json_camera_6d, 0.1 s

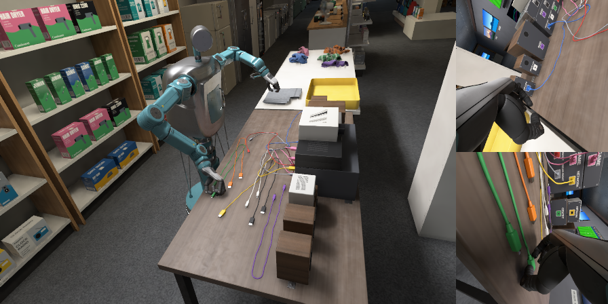R -68 210 1263, -13 99 -8, 93 9 -36, 8, tips 17 30 107, 18 64 108, 6 43 75. L 329 -421 1881, 32 69 65, -68 -31 66, 9, tips 18 -30 106, 18 -64 108, 7 -43 74. Base. Camera 830, -12 -84 -52
{"right": {"position": [-0.068, 0.210, 1.263], "rotation": [0.350, 0.121, 0.929, 0.928, 0.090, -0.362], "gripper": 0.008, "thumb": [0.017, 0.030, 0.107], "index": [0.018, 0.064, 0.108], "middle": [0.006, 0.043, 0.075]}, "left": {"position": [0.329, -0.421, 1.881], "rotation": [-0.661, 0.652, -0.372, -0.680, -0.310, 0.664], "gripper": 0.009, "thumb": [0.018, -0.030, 0.106], "index": [0.018, -0.064, 0.108], "middle": [0.007, -0.043, 0.074]}, "base": [0.000, 0.000, 0.000]}

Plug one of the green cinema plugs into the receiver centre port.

{"right": {"position": [-0.068, 0.210, 1.263], "rotation": [0.350, 0.121, 0.929, 0.928, 0.091, -0.362], "gripper": 0.005, "thumb": [0.017, 0.031, 0.107], "index": [0.019, 0.059, 0.108], "middle": [0.006, 0.043, 0.074]}, "left": {"position": [0.329, -0.422, 1.881], "rotation": [-0.661, 0.652, -0.372, -0.680, -0.311, 0.664], "gripper": 0.009, "thumb": [0.018, -0.030, 0.106], "index": [0.017, -0.064, 0.108], "middle": [0.007, -0.044, 0.074]}, "base": [0.000, 0.000, 0.000]}
